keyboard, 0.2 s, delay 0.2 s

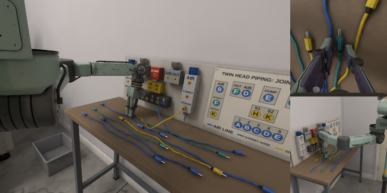R -52 325 728, -12 98 -13, 63 18 75, 23. Base. Camera 353, 2 29 96, 100 -8 0

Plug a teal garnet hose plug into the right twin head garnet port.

> d4 w5
